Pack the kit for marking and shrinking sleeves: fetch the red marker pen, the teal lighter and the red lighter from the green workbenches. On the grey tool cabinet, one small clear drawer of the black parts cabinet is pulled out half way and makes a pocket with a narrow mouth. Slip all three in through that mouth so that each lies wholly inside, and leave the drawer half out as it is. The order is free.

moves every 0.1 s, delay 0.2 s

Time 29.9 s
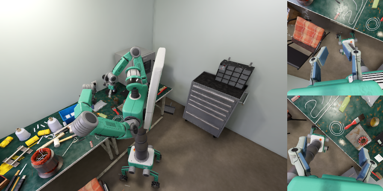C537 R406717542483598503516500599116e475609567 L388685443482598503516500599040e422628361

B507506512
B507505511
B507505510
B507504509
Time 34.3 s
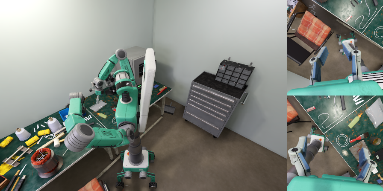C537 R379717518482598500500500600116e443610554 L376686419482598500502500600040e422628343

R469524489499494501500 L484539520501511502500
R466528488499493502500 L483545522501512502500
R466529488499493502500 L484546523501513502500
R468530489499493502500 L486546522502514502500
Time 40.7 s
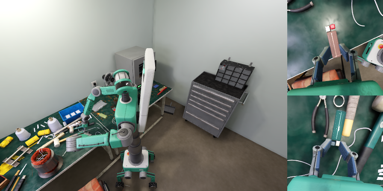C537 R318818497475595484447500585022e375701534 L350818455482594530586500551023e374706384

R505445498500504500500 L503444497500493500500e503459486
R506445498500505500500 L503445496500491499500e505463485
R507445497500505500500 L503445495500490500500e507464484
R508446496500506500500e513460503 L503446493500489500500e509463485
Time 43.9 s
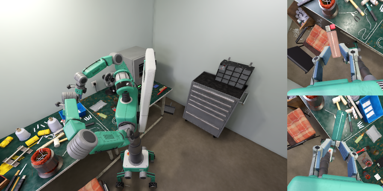C537 R359674468466594500501500600022e437609528 L365673407466594500502500600023e428630336

hold
L501499502
L500498502
hold
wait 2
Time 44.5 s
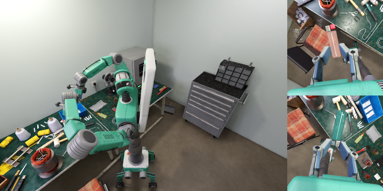C537 R359674468466594500501500600022e437609528 L365672407466594500502500600023e428630336

B499499498
B495496493
B490492484
B484487475
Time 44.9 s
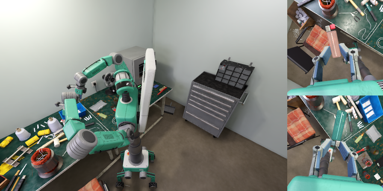C537 R359674468466594500501500600022e437609528 L365673407466594501502500600023e428630336

B478483467
B472479459
B467476451
B463473444
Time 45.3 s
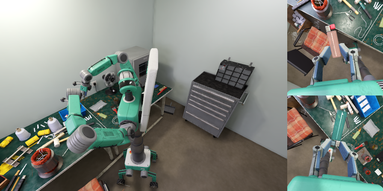C537 R367674482466594503509500600022e448609536 L368673421466594504510500599023e426630345

R503498501 B458470438
B454468432
B451466428
B448464423
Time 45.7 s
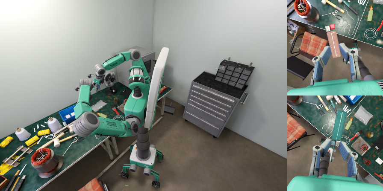C537 R394674516467594510528500596022e486609552 L382673456468594510529500596023e424630370

B445463420
B444462418
B443461416
B443461416
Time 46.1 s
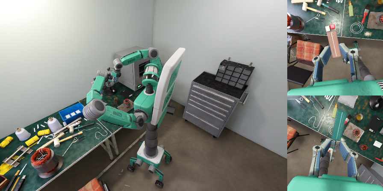C537 R427674543470594516547500588022e518609559 L404673486470594516548500588023e426630390

L502499499 B442461416
B443461417
B445462419
B448464423
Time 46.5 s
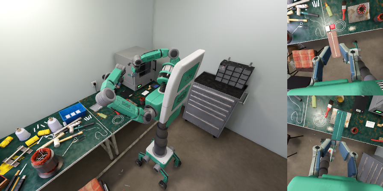C537 R474674566475594523568500574022e566609559 L438673517475594523568500573023e435630418

B450466426
B454468431
B458470437
B462472443
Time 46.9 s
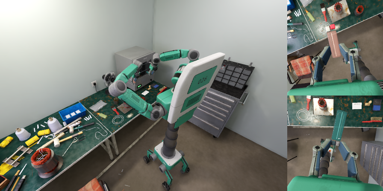C537 R522674577480594528583501556022e610609548 L475672537481594528583501556023e450630442

B466476450
B471479457
B477483465
B482486473
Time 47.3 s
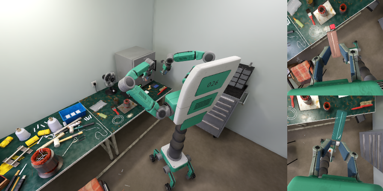C537 R559674577485594531591501541022e645609531 L506672546486594531592501540023e466631459

B488490481
B494495490
B500498495
B506498492
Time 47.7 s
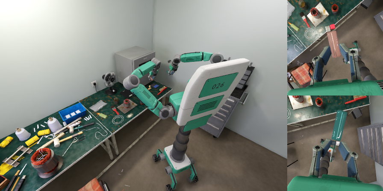C537 R572674576487594532594500535022e654609525 L517672548488594532594501534023e472631463

B513495484
B520492475
B527488467
B533485459
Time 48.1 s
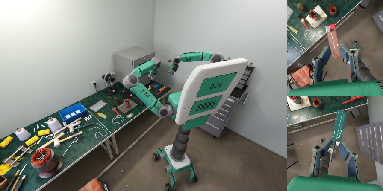C537 R573674580489594533595499532022e656609526 L518673554490594533595500531023e472631469

B539482451
B544480443
B548478437
B552476431
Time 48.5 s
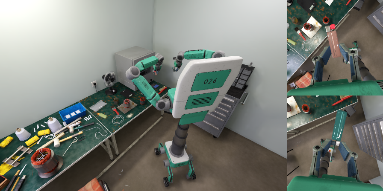C537 R591674599493594534598500519022e665609534 L532673581494594534598500518023e476630500

B556475427
B559473423
B561471420
B563469418
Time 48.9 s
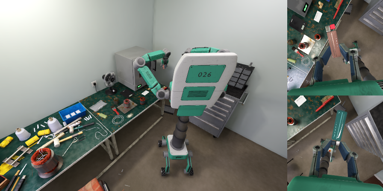C537 R625674628501594534600500496022e684609547 L564673623502594534600500495023e492630563

B564469417
B564469416
B564469416
B562470419
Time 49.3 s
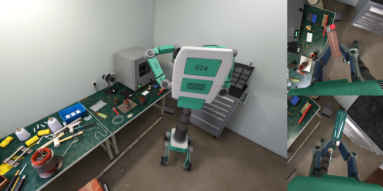C537 R663674645509594533597500474022e700609553 L602673655509594533596500473023e514630604

B560472421
B557473425
B554475429
B550477434
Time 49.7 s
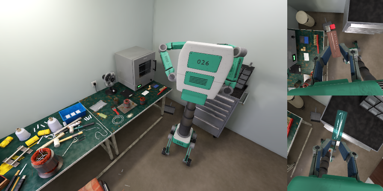C537 R708674655516594530588500452022e721609557 L651673679516594530587500451023e554630651

B546479439
B541481447
B536484454
B530487462
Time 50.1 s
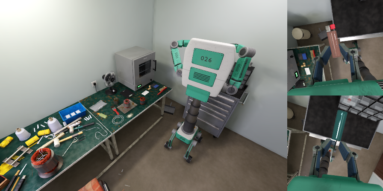C537 R744674655522594526577500436022e739609556 L693673689522594526576500435023e593630682

B524490469
B517493478
B509496488
hold
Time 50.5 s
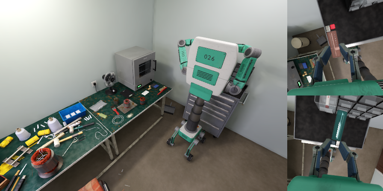C537 R766674652524594524569500428022e751609554 L719673691524594524569500427023e622630698

hold
hold
hold
hold
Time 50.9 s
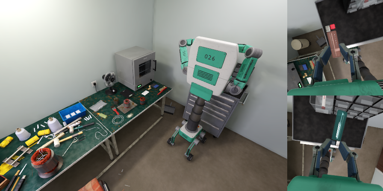C537 R766674651525594524569500427022e751609554 L719672690525594524568500427023e624630698

hold
hold
hold
hold
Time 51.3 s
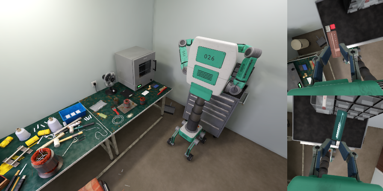C537 R766674652525594523569500427022e751609554 L719673691525594523568500427023e624630698

hold
R501502505499501502500
R503506512497503504500
R505511522494505507500
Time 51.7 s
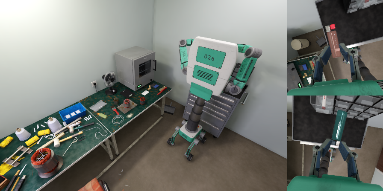C537 R766674652524594523568500427022e752610555 L719673691525594523568500427023e625630698

R507514530492506510500
R508517535491506512500
R508517536491507512500
R508517535491507511500
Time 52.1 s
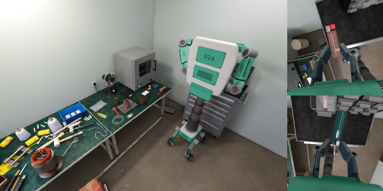C537 R769681664512599511562501422022e758619573 L719673691525594523568500427023e624630698

R507517533492507511500
R506518527494505509500
R506519521495504506500
R507518515
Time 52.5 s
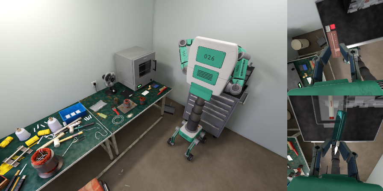C537 R773689679496600498554500416022e762639595 L719673691525594523568500427023e624630698

R509516511501501498500
R512511510504500495500e503520512
R513508512505500494500e503523512
R514507512505500494500e502523513
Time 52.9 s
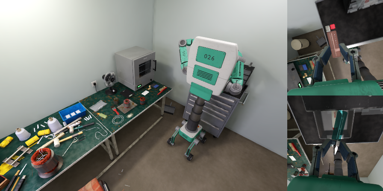C537 R776696685495600496553499415022e762649603 L719673691525594523568500427023e624630698

R513510511504500494500e498520511
R509513508505500493500e501507504
R505515504505500492500
R502514500505500493500
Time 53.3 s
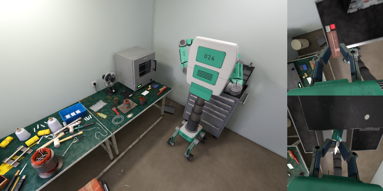C537 R782701692506600503553500415022e764655606 L720673691525594523568500427023e624630698

R501513498505500494500
R500510497504500495500
R500506497503500497500
hold
